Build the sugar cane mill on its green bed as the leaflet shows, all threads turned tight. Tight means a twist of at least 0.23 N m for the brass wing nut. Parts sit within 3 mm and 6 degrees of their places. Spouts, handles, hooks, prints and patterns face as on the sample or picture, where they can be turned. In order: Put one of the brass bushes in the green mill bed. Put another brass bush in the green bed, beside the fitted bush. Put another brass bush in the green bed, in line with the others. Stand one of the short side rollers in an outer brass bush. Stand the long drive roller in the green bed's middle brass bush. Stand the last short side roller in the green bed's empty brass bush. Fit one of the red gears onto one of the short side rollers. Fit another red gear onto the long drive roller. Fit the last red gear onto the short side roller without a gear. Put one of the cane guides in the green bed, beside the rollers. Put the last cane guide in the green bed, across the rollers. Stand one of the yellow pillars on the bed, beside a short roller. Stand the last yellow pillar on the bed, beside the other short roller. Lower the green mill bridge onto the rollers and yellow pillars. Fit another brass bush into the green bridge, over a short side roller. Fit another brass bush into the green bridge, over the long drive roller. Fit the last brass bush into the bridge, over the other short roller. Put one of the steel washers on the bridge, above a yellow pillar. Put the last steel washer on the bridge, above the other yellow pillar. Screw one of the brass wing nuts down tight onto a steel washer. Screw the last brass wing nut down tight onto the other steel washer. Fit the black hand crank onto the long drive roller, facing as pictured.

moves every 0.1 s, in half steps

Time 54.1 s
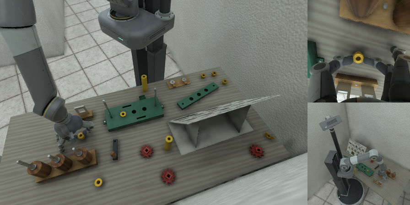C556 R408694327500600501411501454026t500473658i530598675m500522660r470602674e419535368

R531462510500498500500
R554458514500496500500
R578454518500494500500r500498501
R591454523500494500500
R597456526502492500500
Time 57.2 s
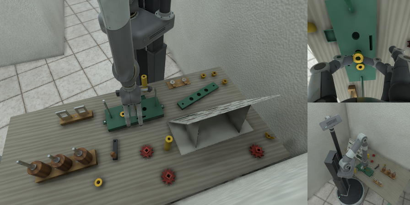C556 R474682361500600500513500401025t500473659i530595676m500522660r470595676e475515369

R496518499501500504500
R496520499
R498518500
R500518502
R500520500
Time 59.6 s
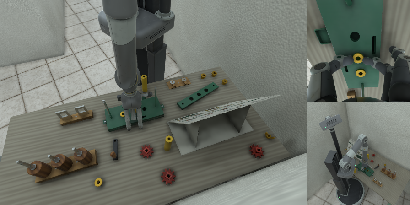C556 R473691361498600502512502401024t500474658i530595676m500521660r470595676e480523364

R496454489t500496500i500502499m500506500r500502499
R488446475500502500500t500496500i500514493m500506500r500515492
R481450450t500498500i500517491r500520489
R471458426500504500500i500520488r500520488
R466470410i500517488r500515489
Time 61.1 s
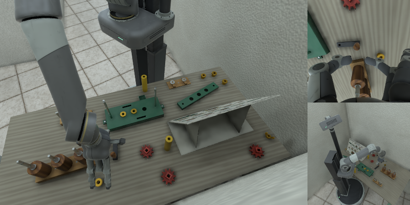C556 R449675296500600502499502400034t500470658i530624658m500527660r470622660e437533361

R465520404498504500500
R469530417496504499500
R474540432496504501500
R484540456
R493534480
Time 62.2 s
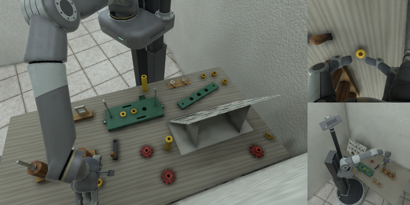C556 R441686275500600501496501400034t500470658i530624657m500527660r470622660e437556353

hold
R499508494
R498516487
R498524489
R497528493
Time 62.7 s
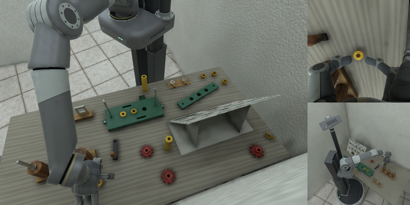C556 R441690274500600501496501400034t500470658i530624657m500527660r470622660e438560352

R498526498
R500522500500500500500t500505500m500496500r500503497
R500512500t500513500m500488500
R498504500t500502499i500499501m500497499
Rt500501498i500495505m500496497r500501499
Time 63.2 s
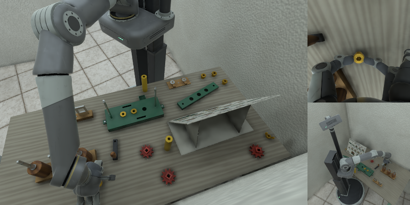C556 R441694273500600501496501400026t500474659i530624657m500523661r470621661e438565351

R500502502t500503496i500493506m500492494r500496503
Ri500493506r500493505
Rt500507498i500492506m500491497r500493505
Rt500507497i500492506r500496503
Ri500492506r500499500
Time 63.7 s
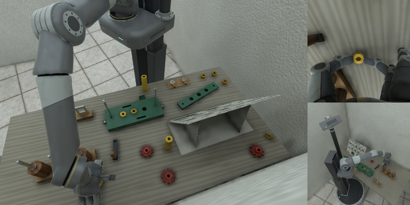C556 R441694273500600501496501400026t500474658i530613667m500523660r470607671e438565351

R500492500i500492505r500501499
R500478500i500492505r500501499
R501458504
R504438511i500494503
R513428529
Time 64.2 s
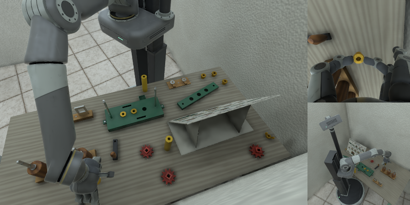C556 R442684275500600500496500400026t500474658i530602673m500523660r470603673e437557352

R525428549
R536440570502500498500i500496502m500490495
R544456583
R546474590i500496502
R548486592e511438528
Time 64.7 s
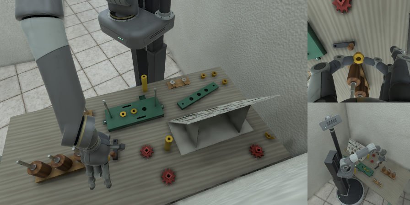C556 R452672296500600501496501400026t500474658i530597676m500523660r470603673e439532361

R548494594e514448525
R548500594
R548504594
R548508592504500501500i500498500
R546510592
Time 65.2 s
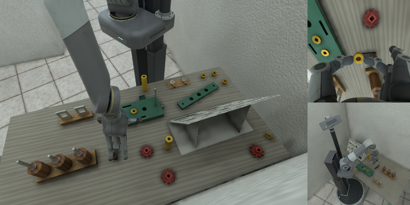C556 R466673322500600502496502400026t500474658i530595676m500523660r470603673e446519367

R546512592
R548512594
R548512594502498498500
R548514592
R546514592
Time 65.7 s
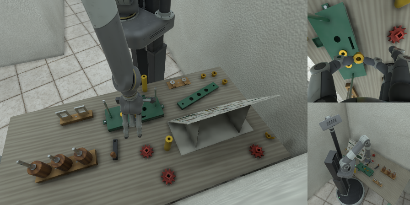C556 R479676348501600502496502400026t500474658i530594676m500523660r470603673e462513369

R545516588502500500500
R542518583
R531518565502500500500
R521518542
R510514522
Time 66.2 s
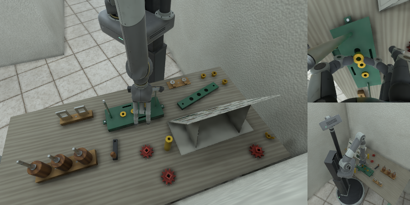C556 R488681365500600503496503400026t500474658i530594676m500523660r470603673e482513371

R504506509
hold
hold
hold
R500504498t500510496i500503499m500484492r500506496
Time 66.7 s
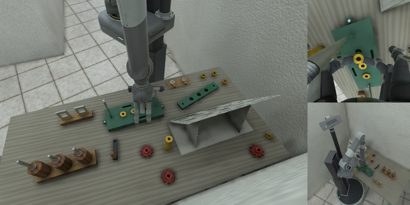C556 R488682366500600503496503400026t500474658i530594676m500523660r470603673e483514371

R500506500t500513493m500479488
Rt500514493i500501500m500478488r500505497
Rt500515493m500477488
Ri500498501r500503498
hold
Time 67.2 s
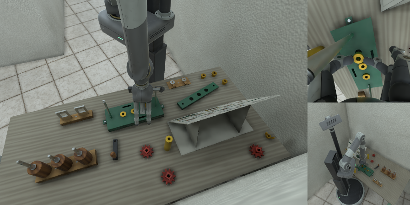C556 R488683366500600503496503400025t500474659i530596676m500523660r470608670e484515370

hold
R500510502498500502500
R499518504r500499500
R502518502498500502500
R498516500t500515491m500478488r500498501
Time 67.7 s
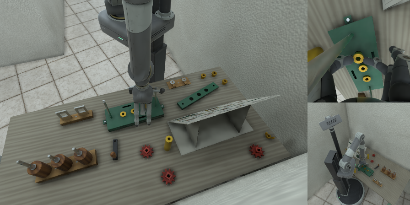C556 R488686366500600502496502400025t500474659i530595676m500522660r470607671e489518369

R500518502r500495503
R500522500r500494503
R500528500
R500536500
R500536500r500496502
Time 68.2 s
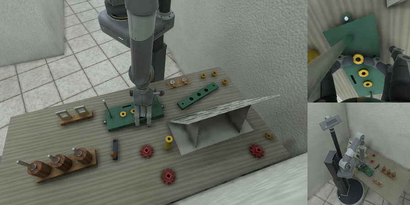C556 R488691366499600502496502400026t500474658i530595676m500522659r470600674e493523366

R500530500
R500524500
Rt500515494r500497501
R498510498
R498496498
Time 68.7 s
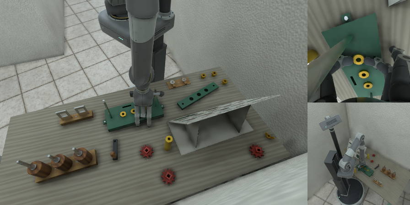C556 R488692366499600502496502400026t500474657i530595676m500523659r470595676e493525366

R498494500
R500494500
R500498500
R500502500
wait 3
Rt500508496m500488494
R500498500t500499500m500499500
R498486500t500498500m500501500
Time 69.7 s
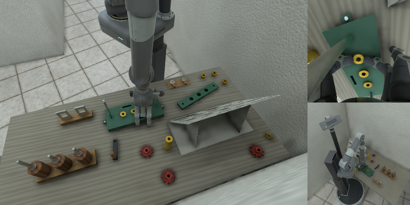C556 R488692366499600502496502400026t500474658i530595676m500523661r470595676e493524366

R500472500t500497500m500503500
R500452500t500496500i500502499m500505500r500502499
R500440500i500515492r500515492
R494440497t500498500i500520489r500517491
R490450490t500502500i500520488m500498500r500516490
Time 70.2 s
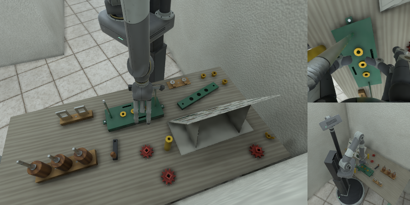C556 R488680366499600501496501400033t500470658i530603672m500527661r470603672e485511373

R473458473502496500500t500503500i500515489r500515489
R456462453500494500500i500510492r500513490e409474510
R442466438498494500500e397482509
R435466433498492500500i500505496e399488510
R433466431498490500500r500501499
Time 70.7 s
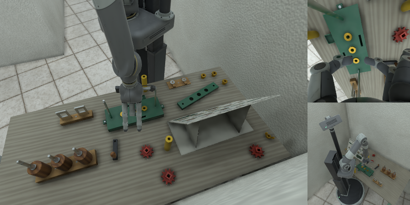C556 R475668353499600500502500400029t500473658i530623659m500525661r470624658e462504377

R432468428498490500500
R432470430498490500500i500502498
R432470430498488500500r500501499
R434470429496488499500
R434472429496488499500
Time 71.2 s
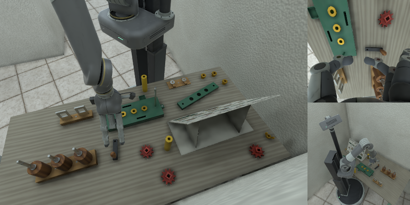C556 R456659333500600498513498401028t500473658i530623659m500525661r470625657e441505381

R432472428496488499500
R432474430498488500500
R432474430498490500500
R432476428496490499500
R430480428496490499500
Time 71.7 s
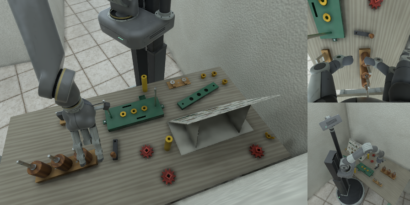C556 R437652313501600496524496403028t500473658i530623659m500525661r470625657e427510382

R432484428498492500500
R441494436498494500500
R452504450498494500500
R471514470
R486520485
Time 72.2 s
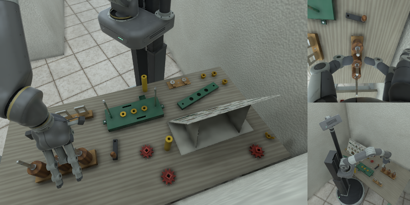C556 R423651298502600495530495405028t500473658i530623659m500525661r470625657e420519378

R496514497498500502500
R500504500
hold
hold
hold
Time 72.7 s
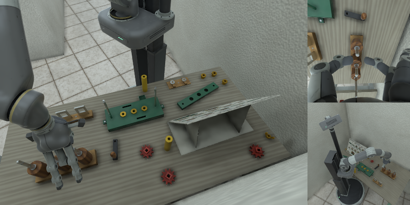C556 R422653298502600494530494405028t500473658i530623659m500525661r470625657e420520377

R502510502
R504522503t500504500i500502498m500496500
R504538503t500502499i500501499m500495498r500499501
R502548500t500503500i500502498m500497500r500499500e488530486
R500550500t500502499i500502498m500495498r500498501
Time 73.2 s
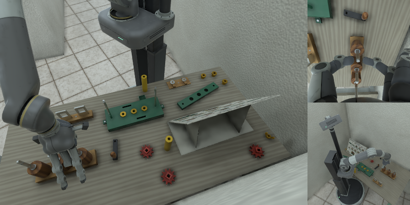C556 R423661298502600495530494405022t500475658i530622660m500521660r470624658e419525374

R500546500t500506498i500499501m500490496r500493506
R500534500t500500499i500503497m500498500r500501499
R498524500t500502501m500499502r500503498
R498514500t500503501m500498502
Rm500496501
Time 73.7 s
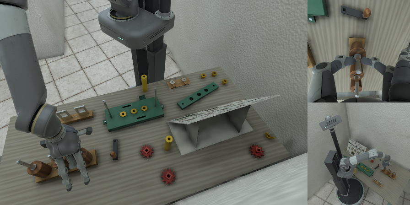C556 R423670298502600495530494405014t500479658i530621660m500516660r470625657e418530371

Rt500505500m500495500
Rt500499500m500495500
Rt500502499m500497498r500499501
R500500500t500506497i500501499m500491495r500496503
Rt500510495i500497503m500486491r500493506
Rt500511494i500493505m500485490r500492506
